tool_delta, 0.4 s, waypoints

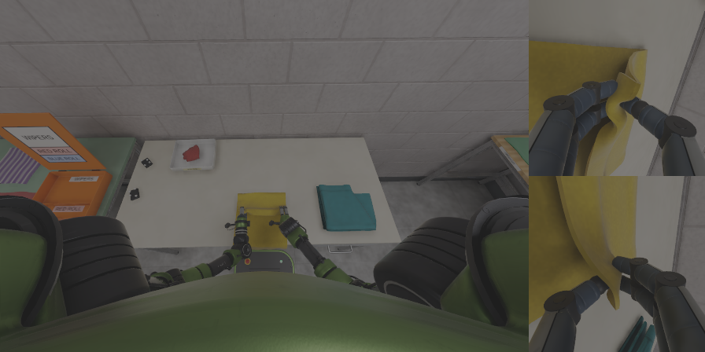R 103 974 299, -4 58 81, -3 -81 58, 0, tips 0 -5 145, 12 4 147, -12 4 147. L -119 972 289, -4 66 75, -4 -75 66, 0, tips 0 9 145, 12 -6 146, -12 -6 147. Base. Head 0 62. Camera 1824, 0 88 47, 100 0 0

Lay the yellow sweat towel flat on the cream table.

R501482500499500500500t500533477i500474484m500474484 L501482502498500500500t500468480i500526485m500527484 B500500500 E500500
